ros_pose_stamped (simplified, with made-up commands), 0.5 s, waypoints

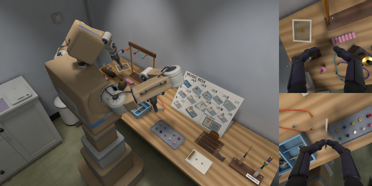R 330 -251 124, 16 -10 -98, -49 -87 1, 0, tips 0 -6 145, 0 8 146. L 481 304 152, 32 1 -95, -27 -96 -10, 44, tips 0 30 146, 0 -30 146. Base. Camera -309 -797 1069, 49 54 -69, 71 -70 -4
right_pose: {position: {x: 0.3297, y: -0.2514, z: 0.1240}, orientation: {x: 0.963, y: -0.253, z: 0.091, w: 0.029}}
right_gripper: {position: 0.0000}
right_thumb: {thumb_x: 0.0000, thumb_y: -0.0061, thumb_z: 0.1455}
right_index: {index_x: 0.0000, index_y: 0.0082, index_z: 0.1460}
left_pose: {position: {x: 0.4807, y: 0.3036, z: 0.1520}, orientation: {x: -0.976, y: 0.145, z: -0.160, w: 0.030}}
left_gripper: {position: 0.0436}
left_thumb: {thumb_x: 0.0000, thumb_y: 0.0300, thumb_z: 0.1457}
left_index: {index_x: 0.0000, index_y: -0.0303, index_z: 0.1464}
base: {forward: 0.0000, left: 0.0000, turn_left: 0.000}

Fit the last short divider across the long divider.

right_pose: {position: {x: 0.2839, y: -0.0708, z: 0.0900}, orientation: {x: 0.993, y: -0.031, z: 0.110, w: 0.016}}
right_thumb: {thumb_x: 0.0000, thumb_y: 0.0118, thumb_z: 0.1360}
right_index: {index_x: 0.0000, index_y: -0.0170, index_z: 0.1318}
left_pose: {position: {x: 0.4803, y: 0.3047, z: 0.1520}, orientation: {x: -0.976, y: 0.146, z: -0.160, w: 0.030}}
left_gripper: {position: 0.0435}
left_thumb: {thumb_x: 0.0000, thumb_y: 0.0301, thumb_z: 0.1457}
left_index: {index_x: 0.0000, index_y: -0.0300, index_z: 0.1463}
base: {forward: 0.0002, left: -0.0001, turn_left: 0.000}
